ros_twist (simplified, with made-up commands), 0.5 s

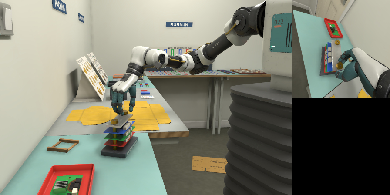R 426 -367 929, -1 -1 -100, 93 36 -2, 36, tips 15 21 125, 24 72 126, 6 72 125, -10 40 66, -21 39 59. Base. Camera 757 499 1190, -42 -88 -22, -90 43 0

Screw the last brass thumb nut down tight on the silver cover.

twist: {linear: {x: 0.002, y: 0.000, z: -0.001}, angular: {x: 0.02, y: 0.01, z: 1.62}}
gripper: {position: 0.036}
thumb: {thumb_x: 0.000, thumb_y: 0.000, thumb_z: 0.000}
index: {index_x: 0.000, index_y: 0.000, index_z: 0.000}
middle: {middle_x: 0.000, middle_y: 0.000, middle_z: 0.000}
ring: {ring_x: 0.000, ring_y: 0.000, ring_z: 0.000}
little: {little_x: 0.000, little_y: 0.000, little_z: 0.000}
cmd_vel: {linear: {x: 0.000, y: 0.000}, angular: {z: 0.000}}
